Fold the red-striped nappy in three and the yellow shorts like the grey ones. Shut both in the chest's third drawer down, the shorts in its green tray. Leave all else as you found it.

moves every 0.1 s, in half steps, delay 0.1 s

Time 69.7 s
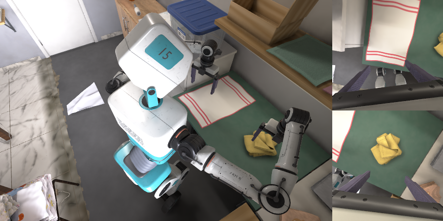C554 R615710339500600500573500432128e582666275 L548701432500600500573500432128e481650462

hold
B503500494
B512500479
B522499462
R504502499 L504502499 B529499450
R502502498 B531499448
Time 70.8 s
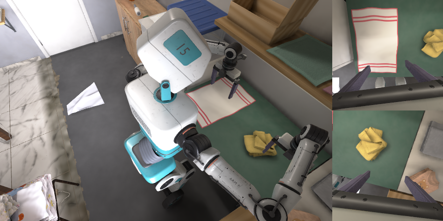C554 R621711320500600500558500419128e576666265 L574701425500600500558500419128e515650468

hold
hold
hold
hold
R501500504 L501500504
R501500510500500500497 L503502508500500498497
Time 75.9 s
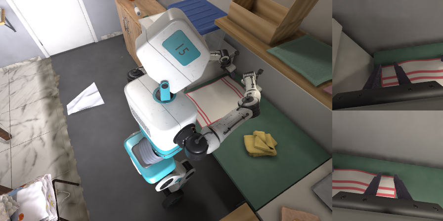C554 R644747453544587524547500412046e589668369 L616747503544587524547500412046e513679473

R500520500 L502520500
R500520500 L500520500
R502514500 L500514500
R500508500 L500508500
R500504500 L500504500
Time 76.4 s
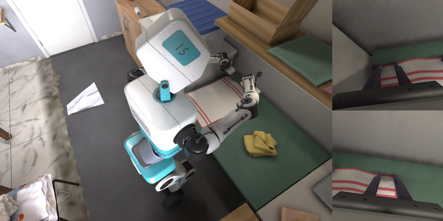C554 R644752453544587524547500412046e588671370 L617752503544586524547500412046e514682472

L500502500500500500497
R500502500500500500497
R500502500500500500496
R500500500500500500508
hold
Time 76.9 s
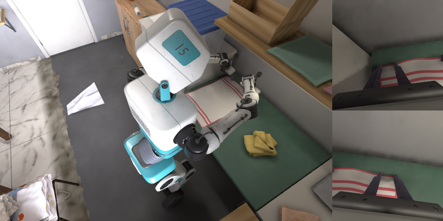C554 R644752453544586524548500412046e588672370 L617752503544586524547500412043e514682471

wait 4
R500502500
R500504500 L500504500
R500506500 L500506500
hold
hold
R500506500500500502494 L500506500498500502495
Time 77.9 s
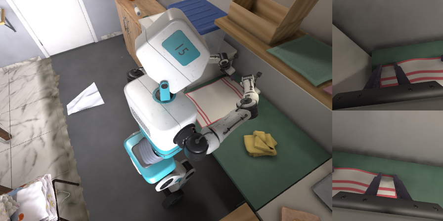C554 R644752453544586524547500412044e588672370 L617752503544586524547500412043e514682471

hold
R500506500498500500494 L500506500500500500500
R500506500
R500506500500500500494 L500506500500500500494
R498504502 L502506498
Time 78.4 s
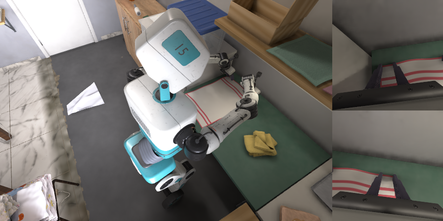C554 R644752453544587523547500412038e588672371 L617752503544586524547500412038e514683471

R497504505500500502490 L501504496500500502494
R497504506 L503504494
R497504505500500500493 L503504494498500500495
R497504506 L503504494
R497504506500500500494 L503504495500500500494
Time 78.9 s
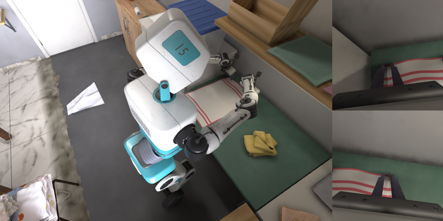C554 R644752454544586524547500412021e588672371 L617752502544587524548500412022e515682471

R495504507 L503504494
R497504506500500500495 L503504494500502500495
R497504506 L503504494
R497504506500500502497 L503504494498500500497
R497504506 L505504493
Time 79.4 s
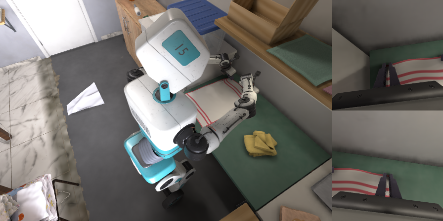C554 R643752455545586524547500412011e587673372 L618752501544586524547500412011e515682470

R497504506500500500495 L503504494500500500495
R495504507 L503504494
R495504507 L503504494
R497504506 L505504493
R497504505
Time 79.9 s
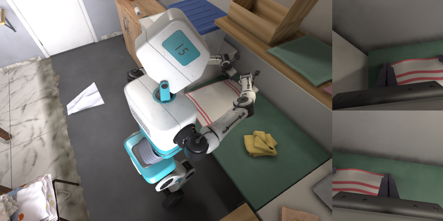C554 R642752456545586524547500412002e586673373 L618752500544586524547500412003e516683470

L501504496
hold
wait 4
R498502502 L502502498
R498498500 L500498498
R496492499 L498492498
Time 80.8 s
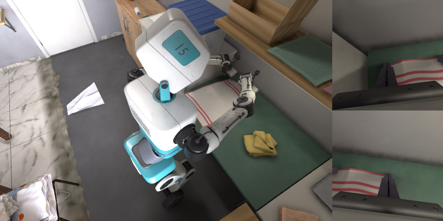C554 R642752457545586524547500412002e585673374 L619752499544586524547500412003e516683469

R497484496 L496484499
R495476495 L494476499
R491472495e507470489 L492472497
R487468492e507460489 L487468494
R482464488500500498500e510458483 L483464492500500498500
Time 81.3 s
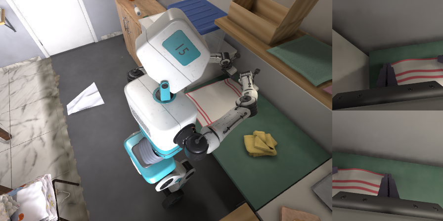C554 R640747456544586524547500412002e587668371 L617747499544586524547500412003e513680473

R478460487 L479460491502500498500
R474456485502500498500 L474458487502500498500
R472456484 L472456484502500498500
R469460482501500496500 L468458484501500496500
R467462482501500496500 L465462483501500496500
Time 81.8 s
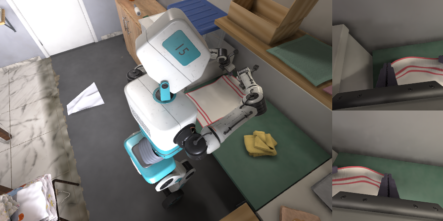C554 R634736452546585525547500412002e590656365 L611736495547585525547500412003e505674482

R463466481501500496500 L465466481501500496500
R461470479503500495500e497456478 L461470477503500495500
R459476477503500494500 L459476477503500495500e459480524
R456480476501500494500 L457480478501500496500
R456484476501500496500 L454486476501500496500
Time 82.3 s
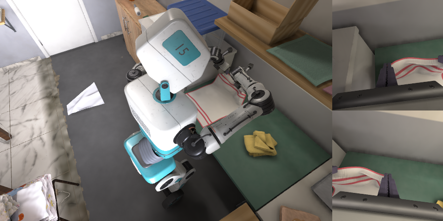C554 R625728447550582527547500412002e590644358 L602727490551582528547500412003e493668490

R454488476503500495500 L454488476503500494500
R454490476503500495500 L454490476503500495500
R454496476501500494500 L454496476503500495500
R454502474501500494500e490480499 L454502474503500495500
R454512476503500495500e490486503 L454512476501500496500
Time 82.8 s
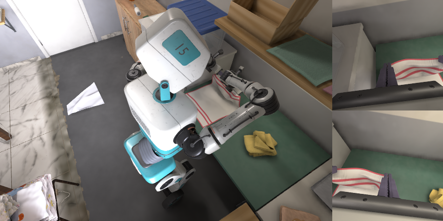C554 R612724440555578530547500412002e589638354 L589724484555578530548500412003e482668495

R457520478503500495500 L457520478501500494500
R459528477501500494500 L461528479503500495500e471510510
R461530479501500496500 L463532479503500495500e479512507
R463532481501500496500 L463532481503500495500e481516507
R465534481501500496500 L465534481
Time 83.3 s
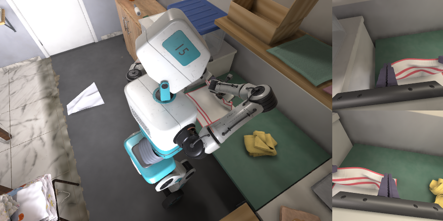C554 R599729433559574532548500412002e587637357 L576729477560574532547500412003e474671497

R470534484 L470534484502500498500
R476532487502500498500 L476534487
R482530488 L481530491502500498500
R485528492500500498500e493514523 L485526492
R487522494 L489522493
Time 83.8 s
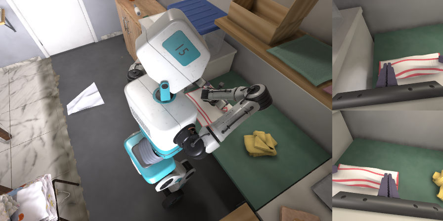C554 R591737429561572533548500412002e587642362 L568737473561572533547500412003e470676498

R491516495 L491516495
R495512497500500500500 L494512497
R498508498 L498508498
L500504500500500498500
hold
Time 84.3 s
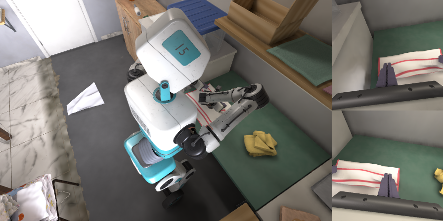C554 R589743428562571533547500412002e586644365 L566742471562571534547500412003e470679498

hold
hold
B504500500
B513500500
B522500500
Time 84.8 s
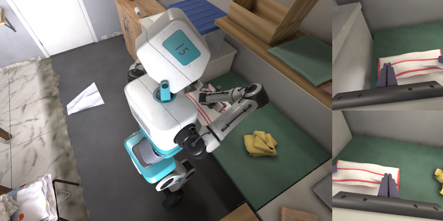C554 R590742428562571533547500412002e586645366 L567742472563570534547500412003e470679499

R502502502500500500500 B521500500
B511500500
hold
hold
hold
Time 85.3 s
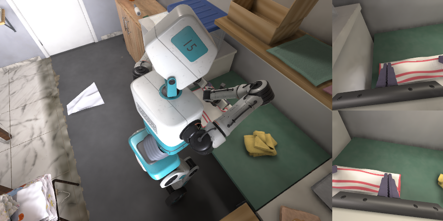C554 R595742433562571533547500412002e592645370 L572742476562571533547500412003e476679503

L500502500
hold
hold
hold
R504498501 L504498501
R511496505 L511496505500500502500
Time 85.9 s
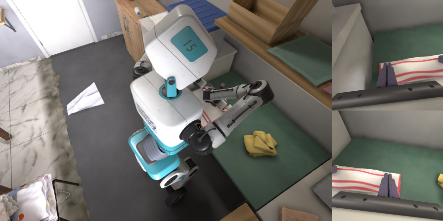C554 R595742433562571533547500412002e592645370 L572743476562571533547500412003e476679503

R519492509499500504500 L521492509499500504500
R528490512497500506500 L530490512497500505500
R539490517497500506500 L539490517497500506500
R545492520497500506500 L543490520497500506500
R547494522497500508500 L545494522495500509500
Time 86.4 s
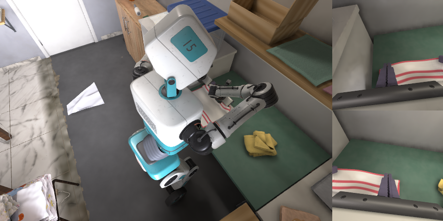C554 R603740436559574532547500412002e594643366 L580740479559574532548500412003e480677502

R546498524495500509500 L547496522495502509500e533480491
R546504524495500509500e518526485 L548502524495502509500
R546510524495500511500e518530487 L546508524495500511500
R545518522495500511500 L543516522493500511500
R541520523495500511500 L541520523493500509500
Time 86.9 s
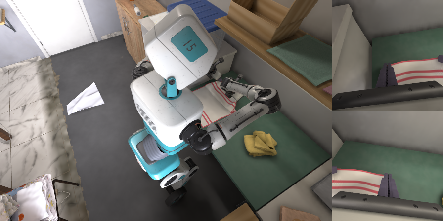C554 R616741443552581528547500412002e598648362 L593741486551581528547500412003e490673499

R538526523495498511500 L539528521495500509500
R535532519495498509500 L535534519497500508500
R528534514497500505500 L528532516497500506500
R520530511499500504500 L518528512499500504500
R511522507498500502500 L509522505
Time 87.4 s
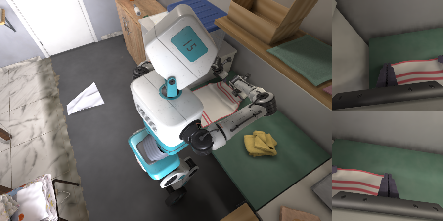C554 R626750448545586524547500412002e599656364 L603749491545586524547500412003e500676494

R504514501 L504514501500500500500
L502508500
L500502500
R500500500
hold
R500500500500500500510 L500500502500498500510
R500502500500500500506 L500502500500498500506
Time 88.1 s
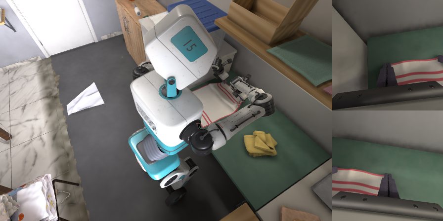C554 R627752448544587524547500412002e599659366 L603752491544586523547500412003e502678493

R500504500500500500512 L500504500500500500512
R502502498 L498502502
R503502494500500500509 L495502507500500500511
R503502494e500494498 L495502507
R503502494500500500507 L497502506500500502521
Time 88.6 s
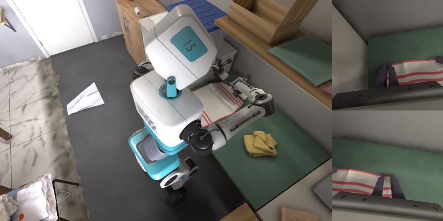C554 R627752448544586524547500412021e600659365 L603752492545586524547500412007e501679493

R503502494 L497502506
R505502493500500500507 L497502506500500500507
R505502493 L497502506
R505502493498500500507 L497502506500500500507
R505502493 L497502506
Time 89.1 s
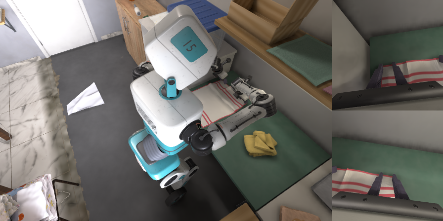C554 R628752446544586524548500412035e600658364 L602752494544586524547500412035e500679494

R503502494 L497502506
R503502492 L497502508
R505502493 L497502506
L499502504
hold
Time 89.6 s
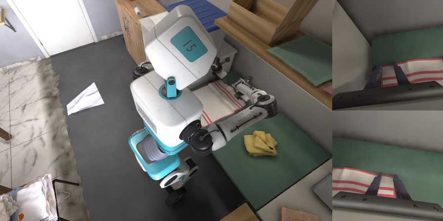C554 R629752444544586524548500412042e601658362 L601752495544586524547500412042e499679494

R500502500
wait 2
R500500500 L500500500
R500496500 L502496498500500502500
R500488500498500502500 L503488495501500504500
R500480500499500504497 L503480492503500504497e515480494
R498472500497498505500 L503474490503502508500
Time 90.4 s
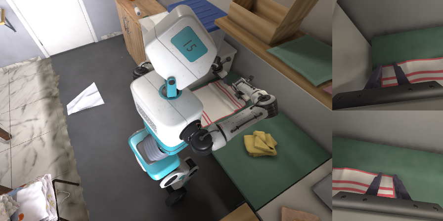C554 R629751444543587523548499412042e601657362 L601751495543587524547501412042e500678494

R496468499493494505500 L502470488504504512500
R497468496489488508500 L502468488504506516500
R495472497487484510500 L500468488505510522500
R495480497485480510500 L498474488503518524500
R495486497485474508500e498496502 L499482490503524522500
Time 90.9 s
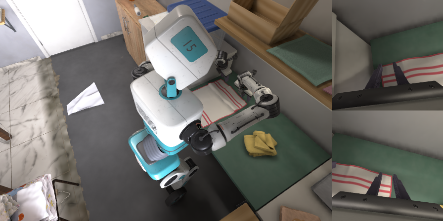C554 R628742443535592519557495418039e601654360 L602742491531592525540511409039e507672490

R494490497485472508500 L497488494503526520500
R495492497485472506500 L497490494505528520500
R495496497487470506500 L497492496505530520500
R495496497488470504500 L497494496504530518500
R499496496488470504500 L495494497504528516500
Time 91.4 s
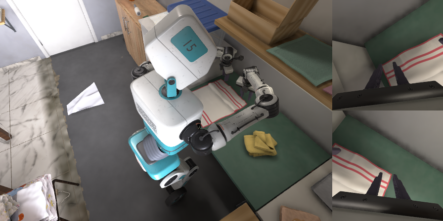C554 R626740442524596514577490437039e601655361 L601739490519596522511520403039e513669485

R498496498486468504500 L496494499504528516500
R497496496488468504500 L498496498502530518500
R497498496489470506500 L498496498502532516500
R498500498491470505500e495504511 L497498496504532514500
R498500500490468503500 L498500500504532514500
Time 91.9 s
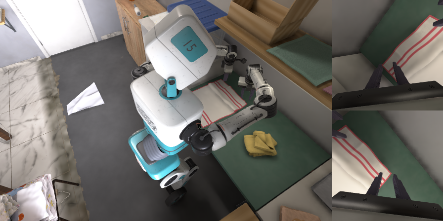C554 R626739441516598509593488464039e600658363 L600738489510597520479522405039e518668480

R500500498492466503500 L498502500502532512500
R497504496493466505500 L496504501500532512500
R498506498493468505500 L496506503498532512500
R498508500492468503497 L497508505498532512500e510500486
R500510500494468503497 L495512505498530512500e508502487
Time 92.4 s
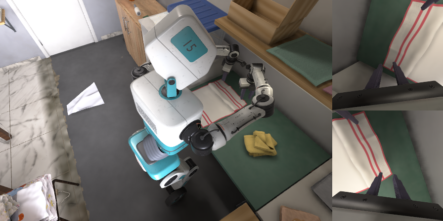C554 R625740441510599506599491496039e600660365 L599739489504598518448517416039e521669477

R500510498495468505500 L495512507498532512500e512506484
R500512498495468505500 L495514507498532512500
R500512498495468505500 L495514509497530510500
R498512498495472505500 L495514507495528509500
R500510500497476505500 L497514506497526508497
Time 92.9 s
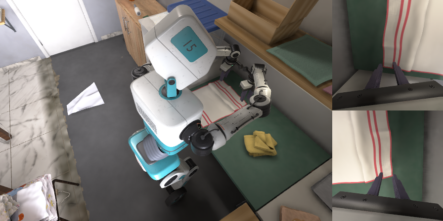C554 R625743440504600502596496527036e598664368 L597743491498599515424508435039e524671473

R500510500496478503500 L497512506497522508500
R500510500498480502500 L497510506497518506500
R500508500498484502500 L499508504499516504500
R502504500498490502500 L499508504499512504500
R500504500500494502500 L498506502498508502500
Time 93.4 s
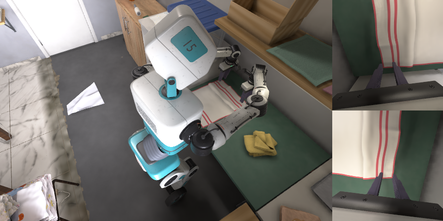C554 R625746440500600500589500545036e597667371 L597745493494599513413501450036e527673468

R500504500500496500500
hold
hold
hold
R500502500 L500504500
R500506500 L500508500
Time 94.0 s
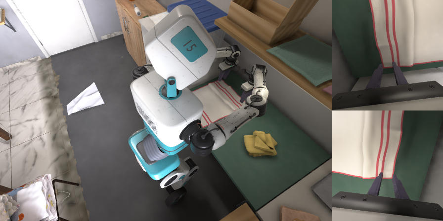C554 R625746440500600500588500547036e597668372 L597746493494599512412500453036e528674467

R500514500 L498514500
R500518500e498504502 L498516500
R500518500e498504502 L500518500
R500518500e498504500 L500518500
R500520500 L500518498
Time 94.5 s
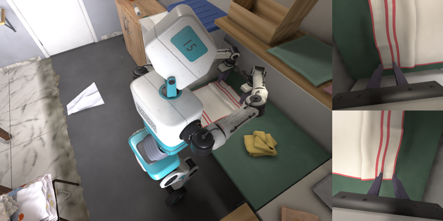C554 R625749440500600500588500547036e597669372 L596749493494599512412500452036e528676467

R500518500 L498516500
R500514500 L498514500
R500510500 L500510500
hold
hold
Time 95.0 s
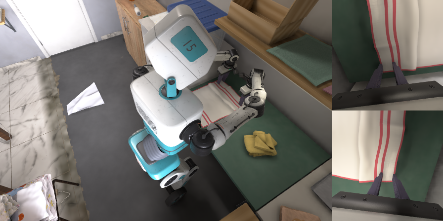C554 R625754440500600500588500547036e596671373 L596753493494599512412501452036e528678467

R500504500500498500494 L500504500500500502494
hold
hold
hold
hold
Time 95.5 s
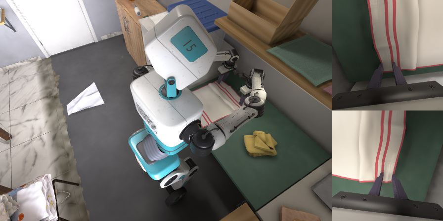C554 R625754440500600500588500548030e596671372 L596753493494599513412500452030e528678466

hold
R500504500500502500495 L498504500500502500495
L498504498
R498504498500500500495 L496504499498500500495
R495504497 L494504497
R495504497500500502494 L494504497500500502495
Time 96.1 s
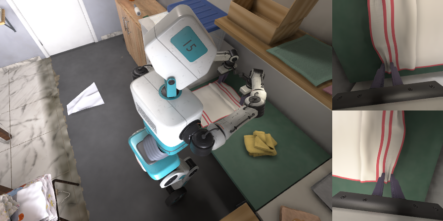C554 R624754440501600500588499547020e596671372 L596753493494599512412501453020e527678468

R495504497 L494504497
R495504497498500500496 L495504497500500502495
R494504497 L494504497
R494504497500500500497 L494504497498500500497
R495504497 L494504497
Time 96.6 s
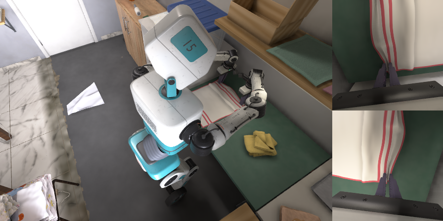C554 R623754440500600500588500547010e597671371 L595753492494599513412500453010e526677470

R495504497500500502495 L494504497500500500495
R495504495
R495504495498500500500 L494504497
R495504497 L494504497
R494504497 L494504499
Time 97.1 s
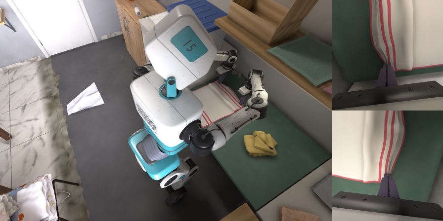C554 R622754439500600500588500547003e598670370 L594753491494599513412501453002e523677474

L496504499
hold
hold
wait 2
R500502498 L500502498
R500498498 L500498500
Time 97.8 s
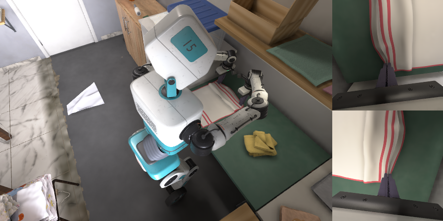C554 R622754439500600500588500547003e598670369 L593753491494599513412501453002e523677474

R502490498500500500500 L500492500
R502482500 L502484500
R502474500502500498500 L502474502502500498500
R502468500501500496500 L502470502
R502462500503500495500 L502462502503500495500e488472516
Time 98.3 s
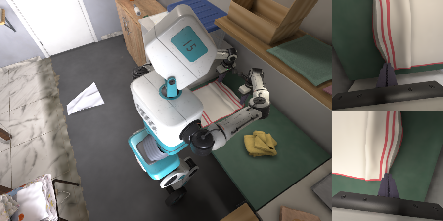C554 R622749439502600501588498547003e599668368 L593749491495599513412502453002e523675475

R500458500505500493500 L500458502503500492500e481464525
R498452498505500491500e507460477 L498454500505500489500e470468530
R495450497505500489500e505456475 L494450499505500489500
R491452493506500487500e506456469 L489450495506500487500
R485456492508500485500 L485456492508500485500
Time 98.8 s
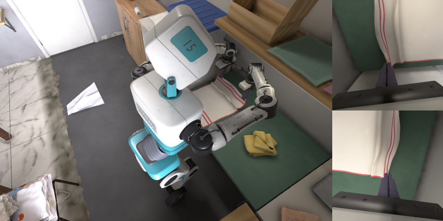C554 R622738438509599505588490547003e601658362 L593738491503599517412510453002e516667482

R478462489510500483500 L478464487510500483500
R472474484511500478500 L470474484511500480500
R465492481511500478500 L465490483511500478500
R461504479509500481500 L463504479509500479500
R461512479510500483500 L461514479510500483500
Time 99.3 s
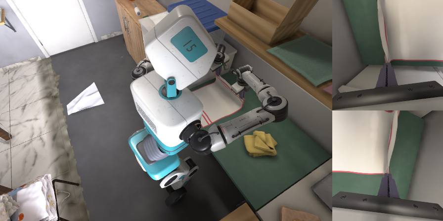C554 R615729434528595515584469545003e602647352 L586729488521594527416531455002e501661493

R463516479510500483500 L461516479510500483500e458498520
R463520479510500483500 L465520479510500483500e464506517
R463522483510500483500 L465522481510500483500e470516514
R468528484508500483500 L467530482508500485500e470518514
R472532484506500485500e493506525 L470532484508500485500
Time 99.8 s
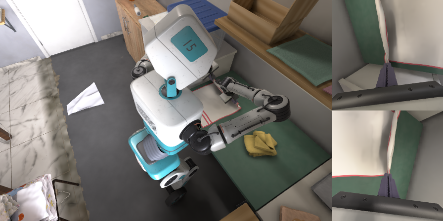C554 R603735429545586525576449541003e602644350 L575735482539585537425552460002e489663499

R473534483508500485500e492510531 L472536486508500487500
R474536485508500485500 L474536485506500487500
R474536487506500487500 L476536487506500487500
R476530489507500489500 L476532489506500487500
R480526489507502489500 L478526489507500489500
